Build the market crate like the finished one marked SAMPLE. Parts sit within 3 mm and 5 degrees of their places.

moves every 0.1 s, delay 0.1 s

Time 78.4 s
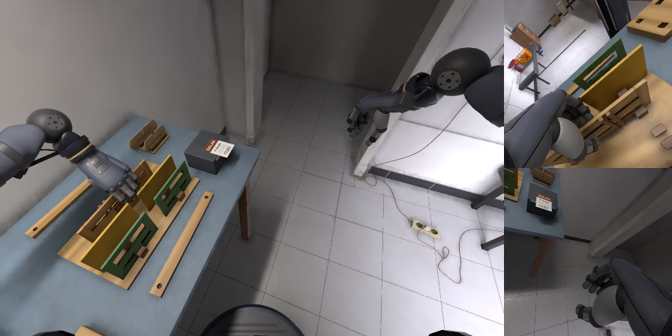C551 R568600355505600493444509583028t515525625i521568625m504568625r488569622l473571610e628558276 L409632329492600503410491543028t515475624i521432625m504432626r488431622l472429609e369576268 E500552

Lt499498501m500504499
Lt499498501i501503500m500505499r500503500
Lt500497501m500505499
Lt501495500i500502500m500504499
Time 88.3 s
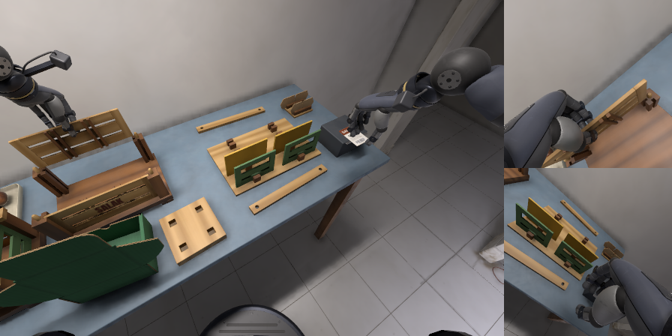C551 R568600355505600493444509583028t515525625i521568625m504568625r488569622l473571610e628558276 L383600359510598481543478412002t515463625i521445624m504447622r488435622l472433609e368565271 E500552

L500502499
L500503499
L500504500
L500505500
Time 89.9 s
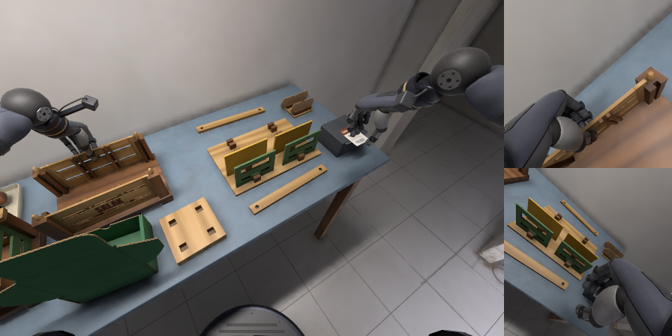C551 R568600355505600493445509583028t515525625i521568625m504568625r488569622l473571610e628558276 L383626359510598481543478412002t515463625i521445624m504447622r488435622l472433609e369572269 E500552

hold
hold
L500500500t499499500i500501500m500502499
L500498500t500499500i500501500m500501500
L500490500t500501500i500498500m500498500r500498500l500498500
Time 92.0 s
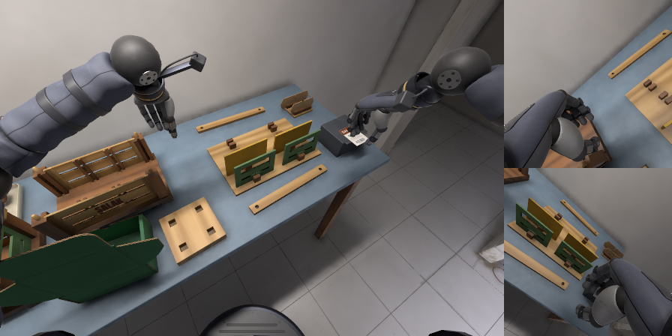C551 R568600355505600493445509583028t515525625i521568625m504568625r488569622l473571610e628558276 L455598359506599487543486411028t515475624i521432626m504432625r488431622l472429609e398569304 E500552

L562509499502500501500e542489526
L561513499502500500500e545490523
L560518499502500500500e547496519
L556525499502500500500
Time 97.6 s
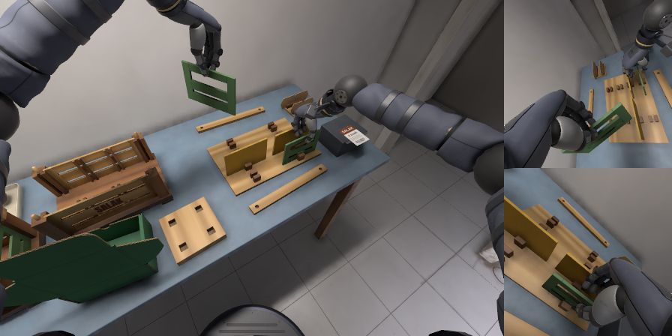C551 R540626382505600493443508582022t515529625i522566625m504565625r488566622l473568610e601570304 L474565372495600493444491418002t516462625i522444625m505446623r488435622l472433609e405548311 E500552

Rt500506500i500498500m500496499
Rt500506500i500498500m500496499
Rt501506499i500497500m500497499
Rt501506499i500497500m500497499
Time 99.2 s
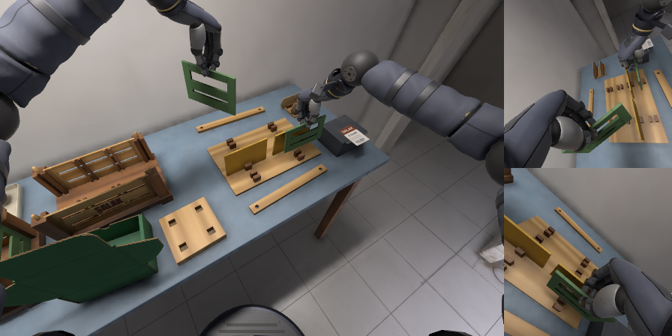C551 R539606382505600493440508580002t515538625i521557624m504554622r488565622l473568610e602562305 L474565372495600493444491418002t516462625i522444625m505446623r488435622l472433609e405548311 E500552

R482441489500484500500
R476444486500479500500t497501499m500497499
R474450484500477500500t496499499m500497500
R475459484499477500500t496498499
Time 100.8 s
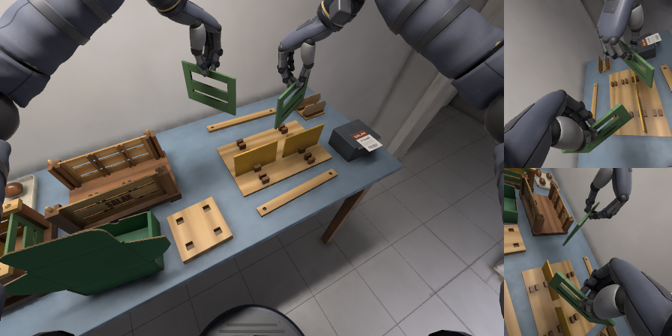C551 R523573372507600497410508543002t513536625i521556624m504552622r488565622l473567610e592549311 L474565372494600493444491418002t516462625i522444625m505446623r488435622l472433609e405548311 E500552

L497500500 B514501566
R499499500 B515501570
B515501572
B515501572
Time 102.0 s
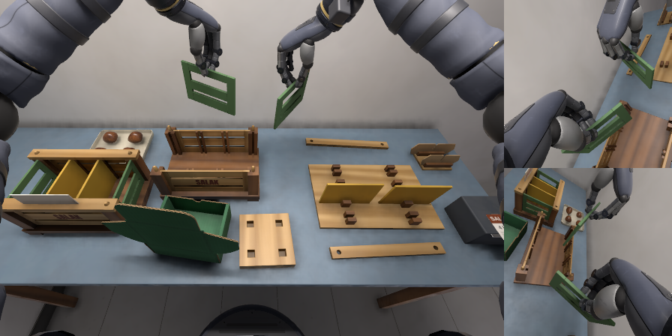C551 R523574372508600496410509542002t513536625i521556624m504552622r488565622l473568610e593549311 L474565372495600493444491418002t516462625i522444625m505446623r488435622l472433609e405548310 E500552

L501499499
hold
hold
L494502499500505500500
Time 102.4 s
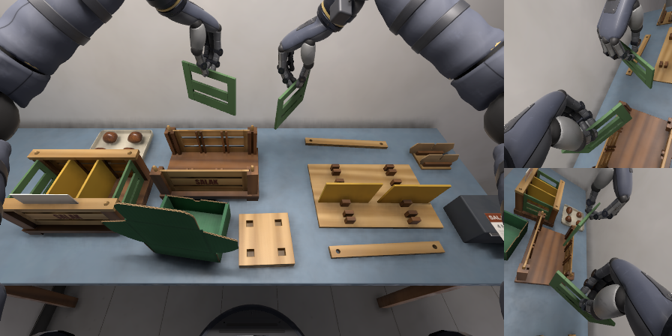C551 R524573372508600497410508542002t513536625i521556624m504552622r488565622l473568610e593549311 L474565372495600493444491418002t516462625i522444625m505446623r488435622l472433609e405548310 E500552

L487503496500511500500
L478506494500517499500
L471508493500522498500
L465510493499527498500
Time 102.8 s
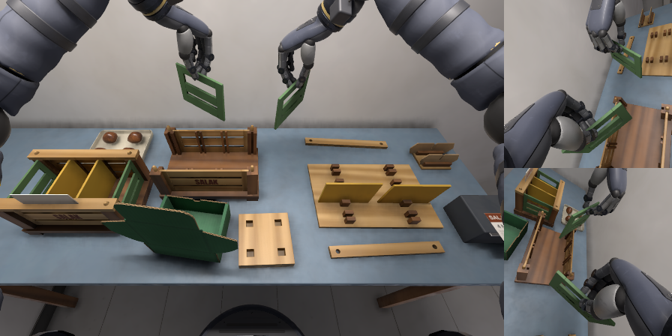C551 R523573372507600497410508542002t513536625i521556624m504552622r488565622l473568610e593549311 L465568370494600494426492433002t516462625i522444625m505446623r488435622l472433609e399552307 E500552

L463511493499529499500
L462514492499530499500
L462516492499531499500
L462518492499531499500
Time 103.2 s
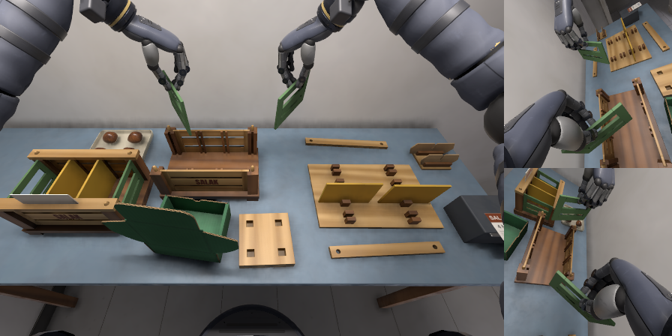C551 R523573372507600497410508542002t513536625i521556624m504552622r488565622l473568610e593549311 L449574367494600495404493472002t516462625i522444625m505446623r488435622l472433609e393557303 E500552

L463521492499529500500
L469527493499525500500
L477531495499520500500e498507498
L487528497499511500500
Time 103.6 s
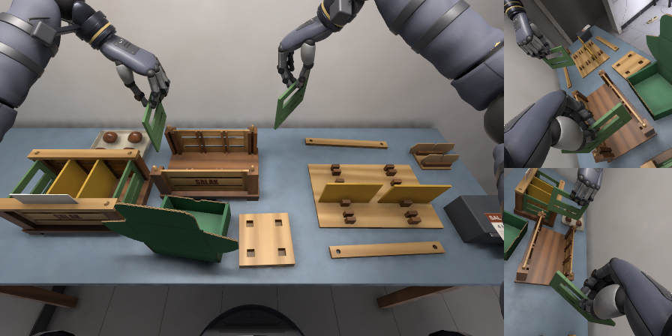C551 R524573372508600497410508542002t513536625i521556624m504552622r488565622l473568610e593549311 L435585364494600496401494510002t516462625i522444625m505446623r488435622l472433609e392561302 E500552

L496519499
L500510500
hold
hold
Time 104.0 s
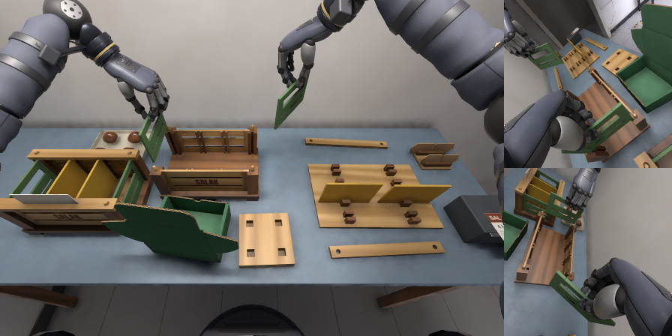C551 R524573372508600497410508542002t513536625i521556624m504552622r488565622l473568610e593549311 L434591364494600496401494513002t516462625i522444625m505446623r488435622l472433609e391563301 E500552

hold
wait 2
L500499500
hold
L500499500
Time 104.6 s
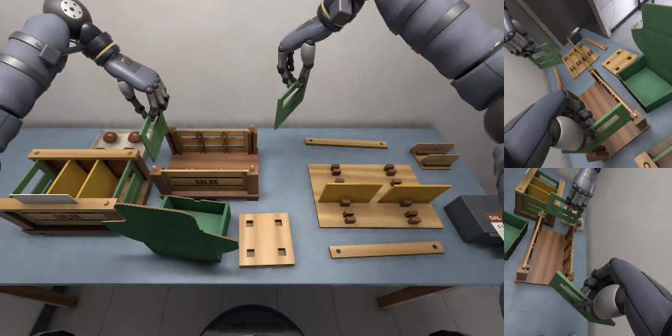C551 R523573372508600497410508542002t513536625i521556624m504552622r488565622l473568610e593549311 L434590364493600496401494512002t516462625i522444625m505446623r488435622l472433609e392563301 E500552

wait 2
L500504500
L500509499
L500510499
L500508499500500499500
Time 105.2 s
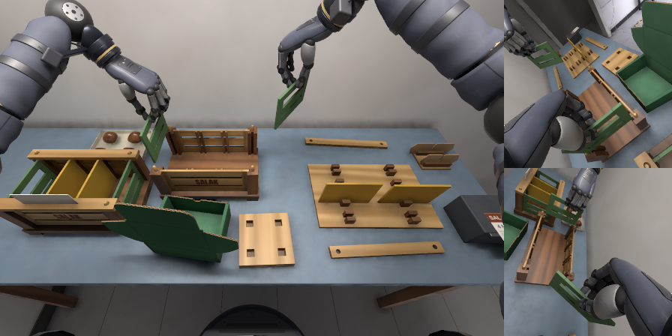C551 R523573372508600497410508542002t513536625i521556624m504552622r488565622l473567610e593549311 L434593364493600496401494512002t516462625i522444625m505446623r488435622l472433609e391565301 E500552

L500506499
L500505500
L500506500
L500506500
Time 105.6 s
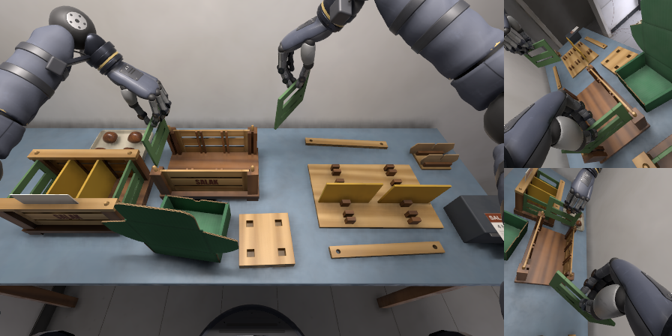C551 R523573372508600497410508542002t513536625i521556624m504552622r488565622l473568610e593549311 L434595364494600496401495512002t516462625i522444625m505446623r488435622l472433609e391566300 E500552

L500504500
hold
hold
hold
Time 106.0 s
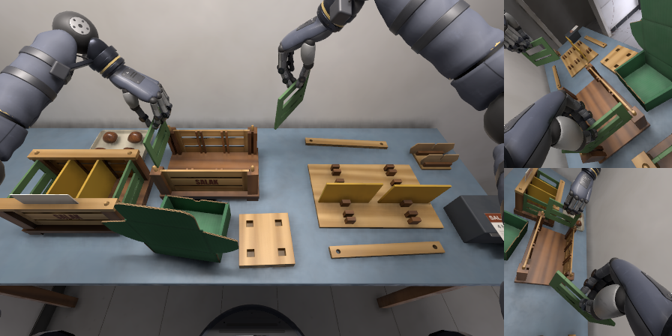C551 R523573372508600497410508542002t513536625i521556624m504552622r488565622l473567610e593549311 L434597364494600496401495512002t516462625i522444625m505446623r488435622l472433609e391567300 E500552

L500510500
L499522500
L499532500501500501500
L500536500
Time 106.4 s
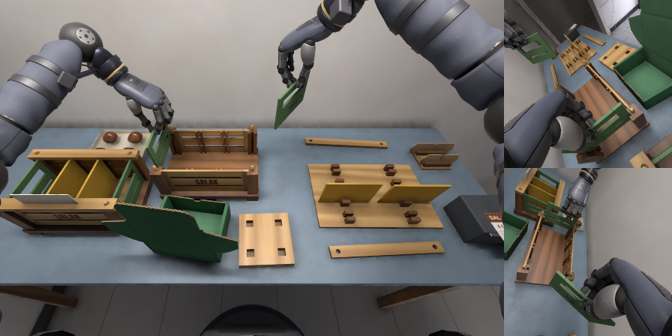C551 R523573372508600497410508542002t513536625i521556624m504552622r488565622l473567610e593549311 L434605364494600497401494512002t516462625i522444625m505446623r488435622l472433609e391570299 E500552

L501536499
L501532499
L500524500
L500516500
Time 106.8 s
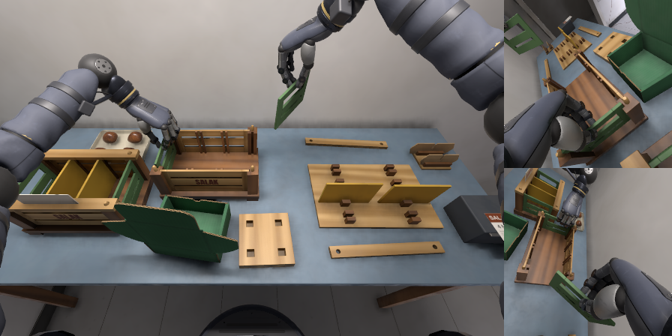C551 R523573372508600497410508542002t513536625i521556624m504552622r488565622l473568610e593549311 L434619364493600497401494512002t516462625i522444625m505446623r488435622l472433609e391576298 E500552

L500508499
hold
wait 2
Lt499499500i500503499m500502499
Lt499500500i500501500m500501500
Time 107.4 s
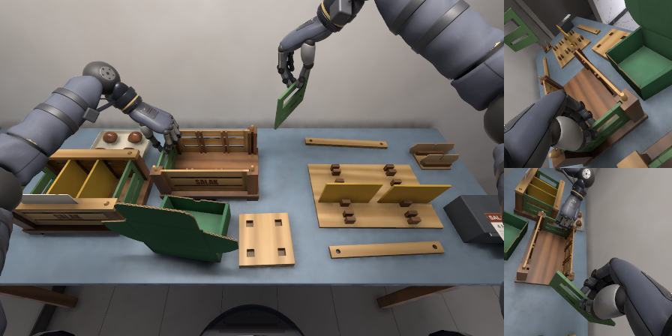C551 R523573372508600497410508542002t513536625i521556624m504552622r488565622l473567610e593549311 L434621364494600497401494513002t516462625i522444625m505446622r488435622l472433609e391577297 E500552

Lt500501500i500498500m500498500r500498500l500498500
Lt500502499i500496500m500497500r500497500l500497500
Lt500503499i500495500m500495500r500495500l500495500
Lt500509499i500492500m500491501r500492500l500492500
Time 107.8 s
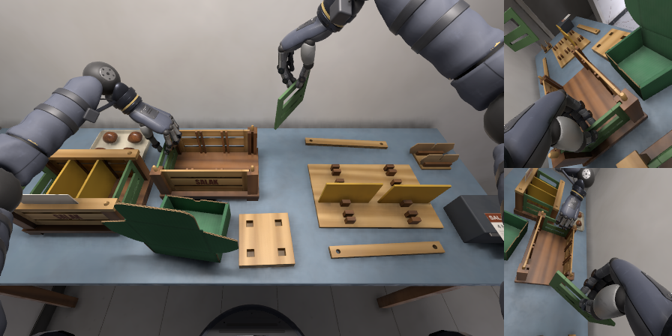C551 R523573372508600497410508542002t513536625i521556624m504552622r488565622l473568610e593549311 L434621364493600497401494513007t515464625i522441625m505444622r488432622l472430609e391577297 E500552

Lt500508500m500492502r500496500l500496500
Lr500501500l500501500
Li499498501m499497502r500505500l501505500
Lr500505500l501505500
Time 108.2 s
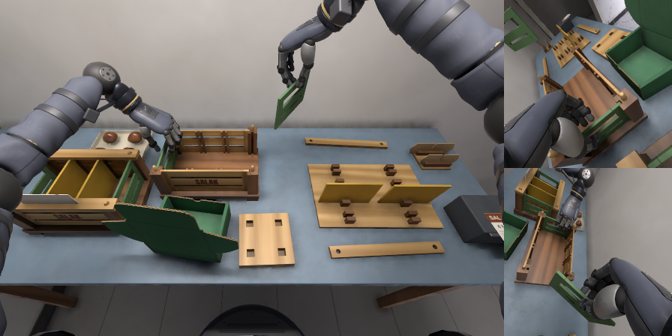C551 R523573372508600497410508542002t513536625i521556624m504552622r488565622l473568610e593549311 L434621364493600497401494512023t515472624i522434625m505435624r488429622l472427609e391577297 E500552

L500494500e498494501
L500485501
R497499498500497500500 L498475500501499500500
R490500496499493500500 L497466498501497500500
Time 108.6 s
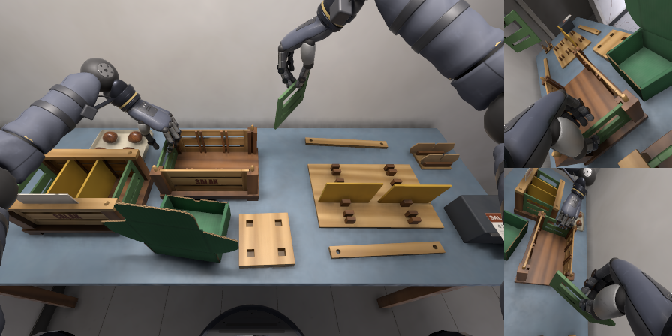C551 R523573372508600497410508542002t513536625i521556624m504552622r488565622l473567610e592549311 L434617364493600497401494512024t515473624i521433626m504434625r488433622l473431609e390574297 E500552

R480502493498487499500 L490459495500490499500
R471504490497480499500 L480455491500481498500
R464507487496474499500 L472456487501474498500
R460511485495471498500 L469460486502471498500
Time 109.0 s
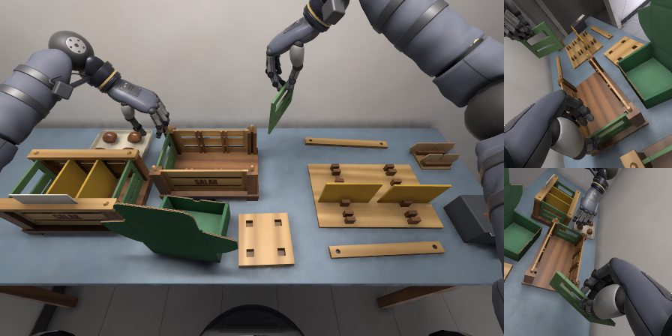C551 R514575369509599495402510519002t513536625i521556624m504552622r488565622l473567610e581550315 L428599361495600497400495492024t515473624i521433626m504434625r488433622l473431609e381568290 E500552

R462519486496473497500 L471466487502473497500e471485465
R470529489497479497500 L475472488502476498500
R482531493498487499500 L481478491501480499500
R494525497500494500500e494509502 L488485494501486499500
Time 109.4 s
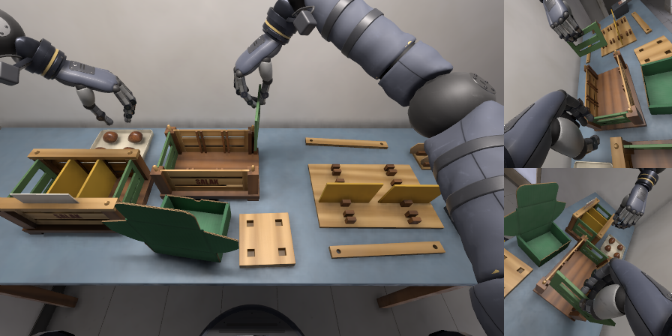C551 R500584363515599494403514482002t513536625i521556624m504552622r488565622l473568610e567554319 L416585356499600500411499454024t515473624i521433626m504434625r488433622l473431609e371562277 E500552

R500516500 L494492497501492499500
R501506500
hold
hold
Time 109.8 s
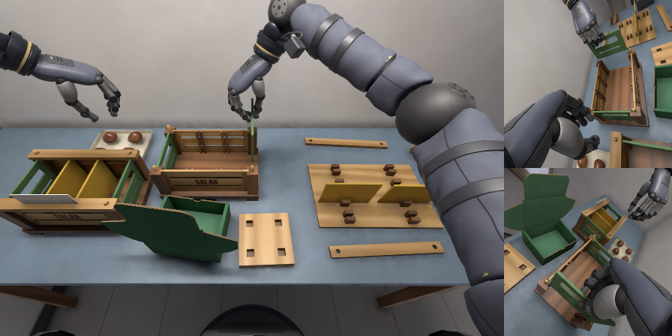C551 R498590363515599495403514479002t513536625i521556624m504552622r488565622l473567610e567556319 L413582355500600501416500445024t515473624i521433626m504434625r488433622l473431609e369562274 E500552

hold
L500500499
R501502500
R500506500
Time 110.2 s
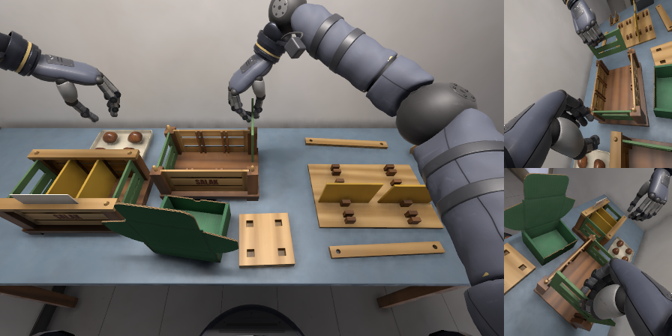C551 R499591363515599495403514480002t513536625i521556624m504552622r488565622l473568610e567556319 L413582354500600500416500445024t515473624i521433626m504434625r488433622l473431609e369562274 E500552

R500509500499500500500
R500509500
R500508500
R500506500
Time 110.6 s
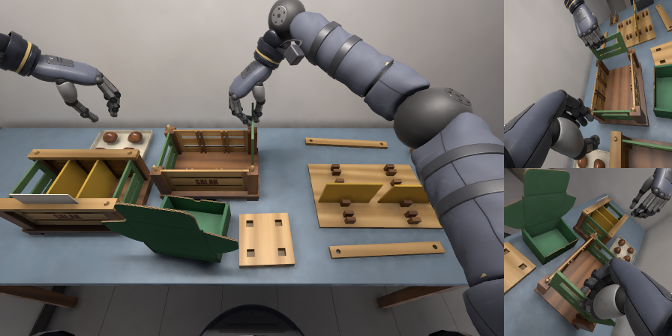C551 R498594363515599494403514480002t513536625i521556624m504552622r488565622l473567610e567558319 L413582354500600500416500445024t515473624i521433626m504434625r488433622l473431609e369562273 E500552

R500505500
R500506500
R500505500
hold
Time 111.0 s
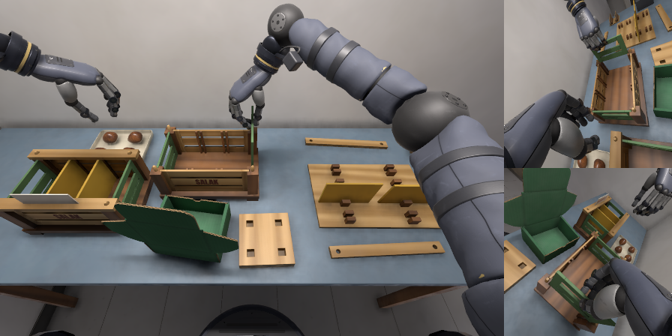C551 R498597363515599494403514480002t513536625i521556624m504552622r488565622l473567610e567559319 L413582354500600500416500445024t515473624i521433626m504434625r488433622l473431609e369562274 E500552

hold
hold
R500510500
R500522500
R501531500
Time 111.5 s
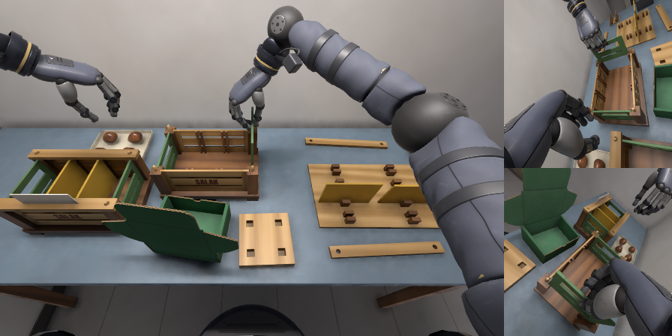C551 R498600363515599494403514480002t513536625i521556624m504552622r488565622l473568610e567562319 L413582354500600500416500445024t515473624i521433626m504434625r488433622l473431609e369562274 E500552

R501535500
R501536499
R500533499e500513498
R500525500
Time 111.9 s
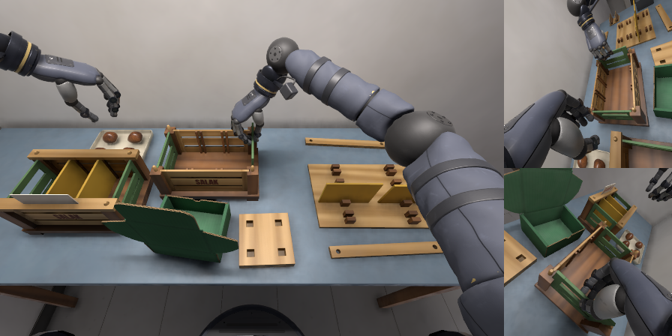C551 R499615363515599494403514479002t513536625i521556624m504552622r488565622l473568610e568569317 L413582354500600500416500445024t515473624i521433626m504434625r488433622l473431609e369562274 E500552

R500516500
R500508499
hold
hold
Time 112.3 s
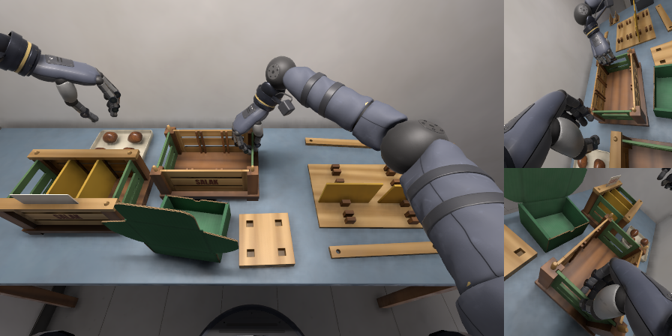C551 R499621363515599494403514480002t513536625i521556624m504551622r488565622l473567610e567571317 L413582354500600500416500445024t515473624i521433626m504434625r488433622l473431609e369562274 E500552

hold
Rt500502500i500499500m500498499
R500499500t500501500i500500501m500499500
R500490500t500499500i500502500m500502500r500502500l500502500
R502478500500501500500t500498499i500503499m500503500r500503500l500503500
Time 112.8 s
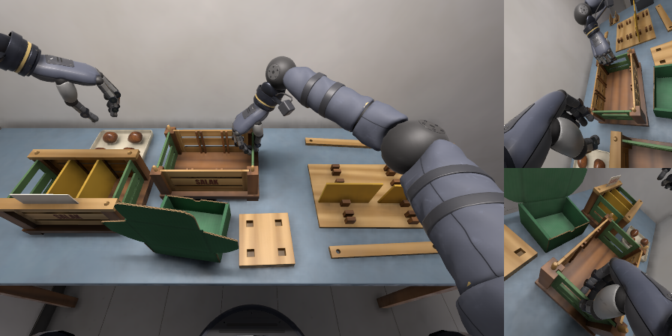C551 R499620363515599494403514480004t512535626i521556625m504552622r488565622l473568610e567571317 L413582354500600500416500445024t515473624i521433626m504434625r488433622l473431609e369562274 E500552

R509468497500506500500t500497500i500504500m500504500r500505500l500505500
R518464493501513501500t501491499i500509500m500509501r500507500l500508500
R532467489501521501500t502491500i500509501m500511503r500506500
R542474485501528501500m500510503r500502500l500502500e561489480
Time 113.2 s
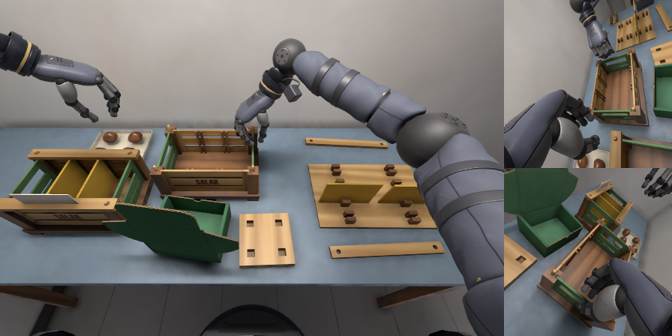C551 R504607361514599493401513493017t513529625i521563625m504560623r488572622l473575610e581566315 L413582354500600500416501445024t515473624i521433626m504434625r488433622l473431609e369562273 E500552

R546480483501531501500r500497500l500497500
R546484482502532501500r500495500l500495500
R545487482502532500500t501500499m500502500
R545489482501532500500
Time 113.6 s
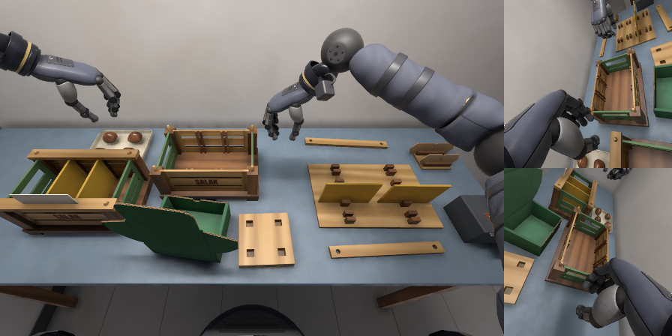C551 R524599354509599491409512539028t514525625i521568625m504567625r488570622l473572610e606562301 L413582354500600500416500445024t515473624i521433626m504434625r488433622l473431609e369562274 E500552

R545491482501532500500
R545494482501532499500i500501500
R545498483501532499500
R545503483501532499500
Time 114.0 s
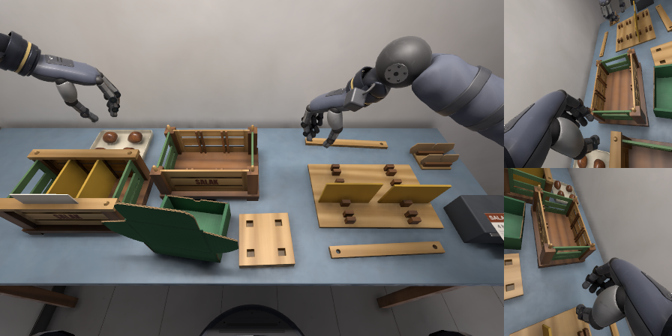C551 R543595346504599490437510577028t515525624i521568625m504568625r488569622l473572610e622559285 L413582354500600500416500445024t515473624i521433626m504434625r488433622l473431609e369562274 E500552

R545513483501532499500
R544523483501531499500e520499461
R537538486501525499500e515501467
R527550490500519499500
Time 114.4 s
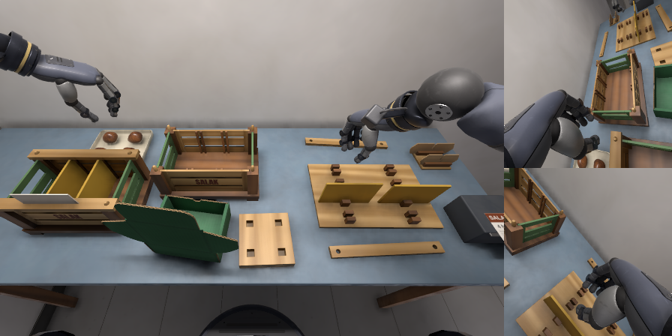C551 R563603339501600491479509597028t515525624i521568625m504568625r488568622l473572610e632559268 L413582354500600500416500445024t515473624i521433626m504434625r488433622l473431609e369562274 E500552

R515553494500511499500
R505548498500504499500
R501536500
R500523500
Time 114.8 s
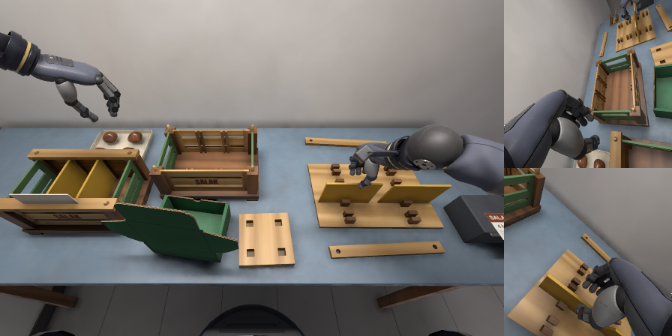C551 R568624337501600491493509599028t515525624i521569625m504568625r488568622l473572610e632564265 L413582354500600500416500445024t515473624i521433626m504434625r488433622l473431609e369562274 E500552

R500511499
hold
R500500500
hold
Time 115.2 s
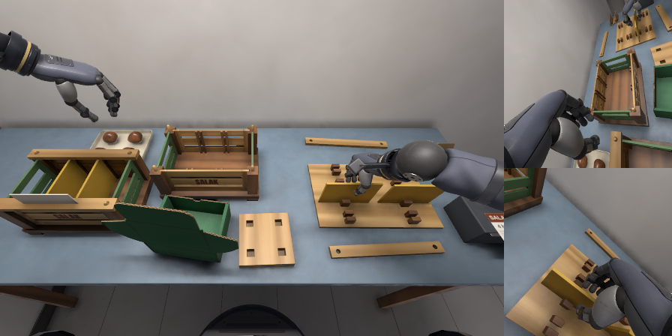C551 R568628337501600491493509599028t515525624i521569625m504568625r488568622l473572610e632565266 L413582354500600500416500445024t515473624i521433626m504434625r488433622l473431609e369562274 E500552

Rt500504501i500498501m500497501r500497500l500496500
Rt499502501i501497500m500497500
Rt499503501i501497500m500496499
Rt500505500i501496499m500495498
Rm500496499
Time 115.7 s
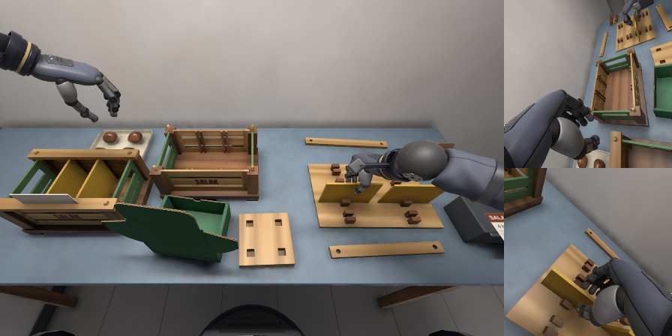C551 R568628337501600491493509599020t515529625i522565625m504564624r488566622l473568610e632565266 L413582354500600500416500445024t515473624i521433626m504434625r488433622l473431609e369562274 E500552

Rt501506500i500497500m500496500
Rt501506500i500497500m500497500
Rt501506500i499497500m500496499
Rt501505499i499496499m500496498
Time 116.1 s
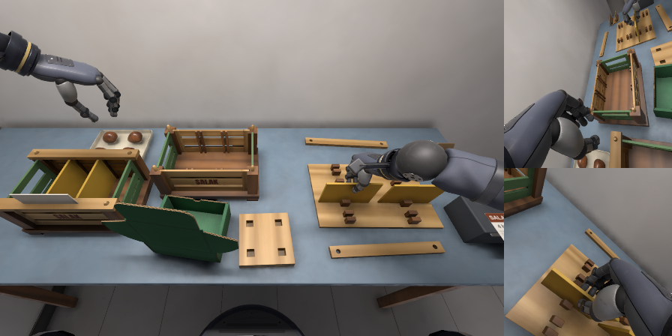C551 R568628337501600491493509599009t516536625i522561625m504559624r488566622l473568610e632565266 L413582354500600500416500445024t515473624i521433626m504434625r488433622l473431609e369562274 E500552

Ri499496499m500496499
Ri500496499m500496499
Rt500502500i500496499
Rt499505499i500496499m500496498
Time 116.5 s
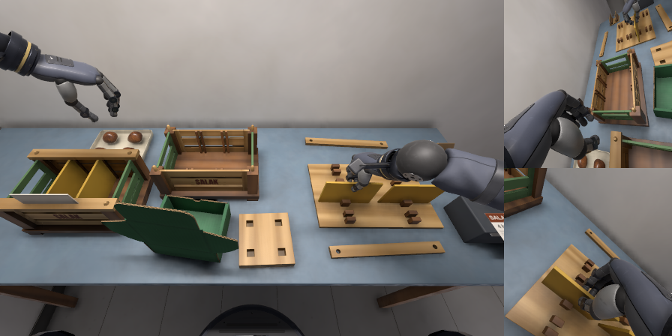C551 R568628337501600491493509599004t516538625i521557624m504555623r488566622l473568610e632565266 L413582354500600500416500445024t515473624i521433626m504434625r488433622l473431609e369562274 E500552

R500498500t499508498i500496499m501496498
R500489500t499509497i500495498m501495497
R500478500t499509497
R499467500
